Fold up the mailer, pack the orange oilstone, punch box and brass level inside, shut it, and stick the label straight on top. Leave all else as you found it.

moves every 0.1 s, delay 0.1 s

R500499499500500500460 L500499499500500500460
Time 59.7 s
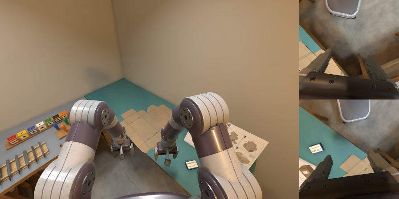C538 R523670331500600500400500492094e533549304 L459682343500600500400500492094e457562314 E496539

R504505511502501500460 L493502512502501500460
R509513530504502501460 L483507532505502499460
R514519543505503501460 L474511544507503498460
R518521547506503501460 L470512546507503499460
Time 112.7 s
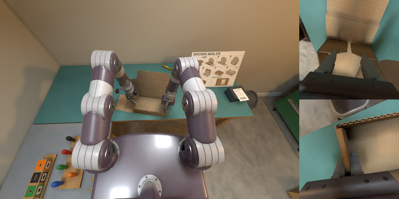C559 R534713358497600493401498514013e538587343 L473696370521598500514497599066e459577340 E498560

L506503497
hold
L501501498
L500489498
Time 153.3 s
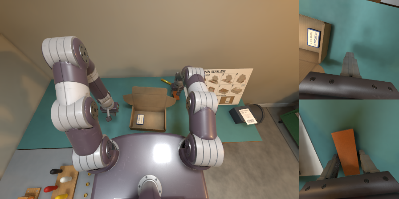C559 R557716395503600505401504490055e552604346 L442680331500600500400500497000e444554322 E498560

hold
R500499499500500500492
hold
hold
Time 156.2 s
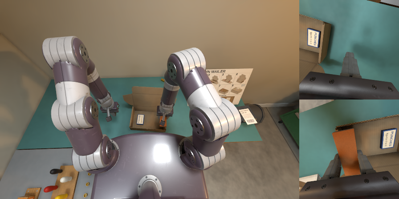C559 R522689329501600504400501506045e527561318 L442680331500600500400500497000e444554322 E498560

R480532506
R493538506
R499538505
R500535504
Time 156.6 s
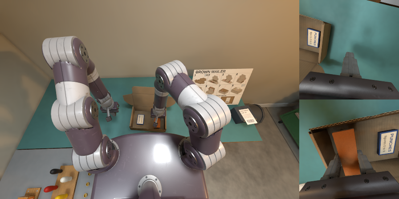C559 R516704331501600505400501507045e519574321 L442680331500600500400500497000e444554322 E498560

R500527502
R500519500501500500511
R500510500
hold
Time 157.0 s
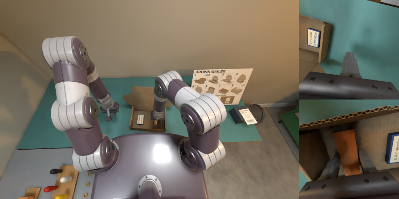C559 R516715332501600505400501507056e519587322 L442680331500600500400500497000e444554322 E498560

hold
hold
hold
R500475499
R501451499500500501504
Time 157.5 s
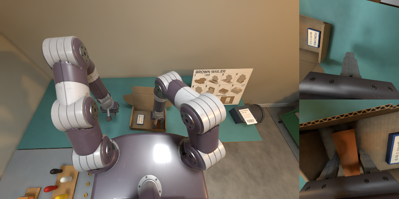C559 R516714332501600505400501507056e519588322 L442680331500600500400500497000e444554322 E498560

R504441499
R511446499
R529461503501498501500
R546477506503495502500
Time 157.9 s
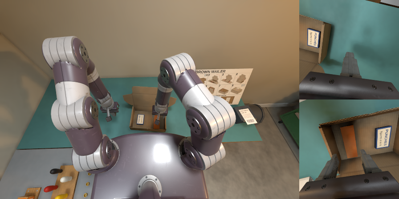C559 R519691333499600506400499506060e523566320 L442680331500600500400500497000e444554323 E498560

R557487506505494502500
R560492505505494502500
R559493506505494502500
R557493510504494502500e535506480
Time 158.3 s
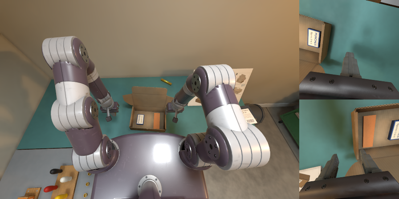C559 R541686336494599512400494497060e543563306 L442680331500600500400500497000e444554323 E498560

R553492520504494502500e530503501
R546492531504494501500e527503514
R531494543502494501500
R515496552501493501500
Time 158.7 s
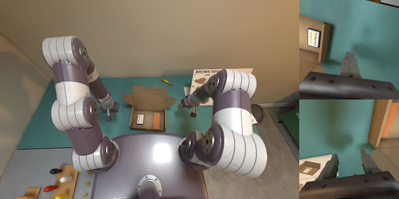C559 R561682347488598516401490488060e557565303 L442680332500600500400500497000e444554323 E498560

R500501556504492500500
R489506557509490499500
R480511555513489499500
R475514553514488499500
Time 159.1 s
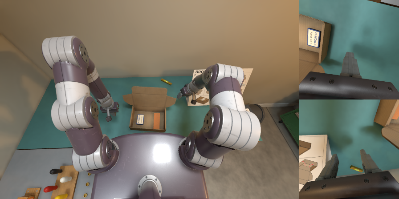C559 R560685370485597522404491474060e559572315 L442680331500600500400500497000e444554322 E498560

R475515552515487499500
R477515552514488499500
R481513548512490499500
R485510545509492500500
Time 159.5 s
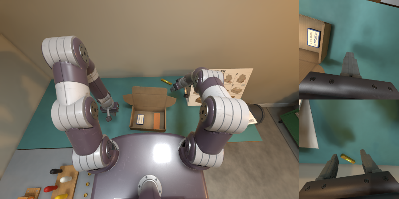C559 R550692392482592536410499457060e555585323 L442680331500600500400500497000e444554322 E498560

R489508543508493500500
R491508543507493500500
R491508543507493500500
R492507541507493500500
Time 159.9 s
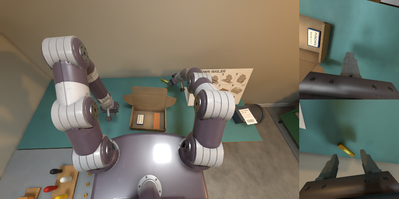C559 R546696411478588542415504448060e554598332 L442680331500600500400500497000e444554322 E498560

R495503526
R498500509
hold
hold
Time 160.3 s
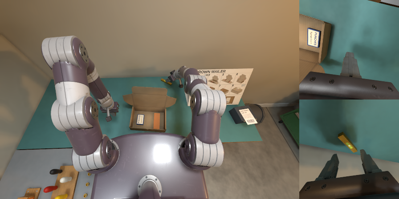C559 R544698420475586545418506444060e553607337 L442680331500600500400500497000e444553322 E498560

R494511510501501500500
R489523520500503500500
R490527517
R494524510
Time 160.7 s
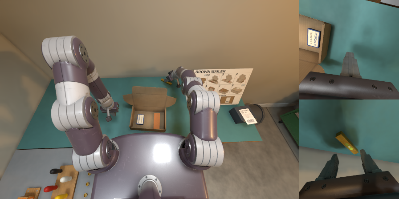C559 R541704425476586545416506446060e552614340 L442680331500600500400500497000e444554322 E498560

R497521503501501500500
R499518500
R500511499
R500504499
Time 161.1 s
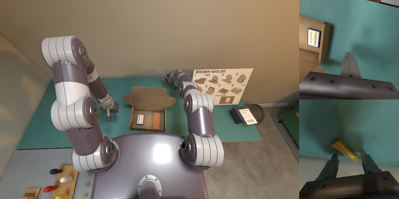C559 R540713427477586546416506446060e551625342 L442680331500600500400500497000e444553322 E498560

hold
R500499498500500500492
hold
R500499499500500500492
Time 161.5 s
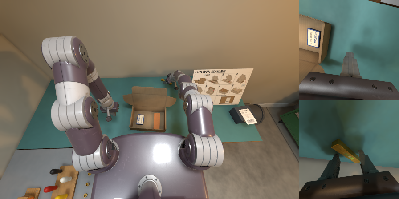C559 R540714427477586546416506446052e551627342 L442680331500600500400500497000e444554322 E498560

R500499499
R500499499500500500492
hold
R500499498501500500492
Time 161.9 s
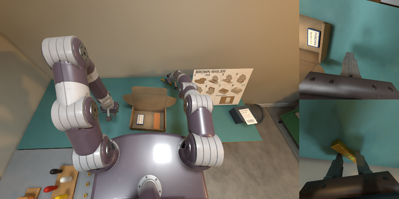C559 R540714427477586546416506446036e551627342 L442680331500600500400500497000e444554322 E498560

hold
R500500498500500500492
R500499499
R500499499500500500492
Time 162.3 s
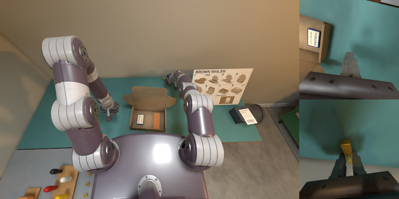C559 R540714427477586546416506446021e551627342 L442680331500600500400500497000e444554322 E498560

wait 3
R500499499500500500492
R500497498
R501491494500501501500
R502483488499502502500
